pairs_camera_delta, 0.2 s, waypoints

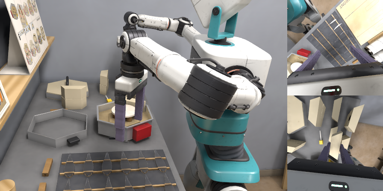R -81 -144 1435, -8 91 41, 98 -1 20, 39. L -42 92 823, -7 91 40, -36 36 -86, 128. Base. Camera 1493, 7 -91 -40

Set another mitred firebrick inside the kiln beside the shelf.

R: position x=+19 y=+22 z=-54 rotation rx=-0.7 ry=+0.5 rz=-0.1 grip=-39 | L: position x=+0 y=+0 z=+0 rotation rx=+0.0 ry=+0.0 rz=+0.1 | base forward=+0 left=+0 turn_left=+0.0
